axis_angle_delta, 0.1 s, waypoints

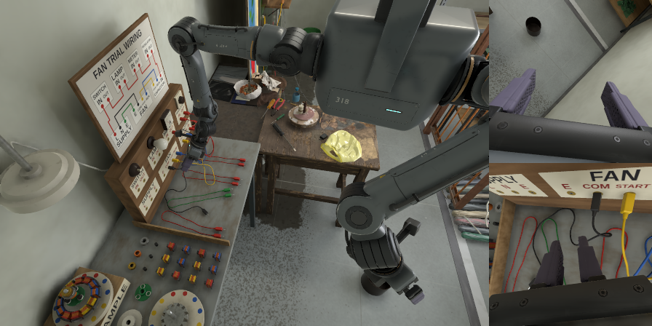R 179 -636 130, 46 -38 -80, -84 -48 -25, 24. L 457 152 387, -22 47 -85, 67 71 22, 94. Camera 771 -65 1040, -59 -28 -76, -39 92 -4

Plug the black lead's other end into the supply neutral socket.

right position: 2.0 3.4 -0.8; rotation: 0.09 -0.40 0.91 27.3
left position: 0.0 0.1 0.0; rotation: 0.08 -0.02 1.00 0.7
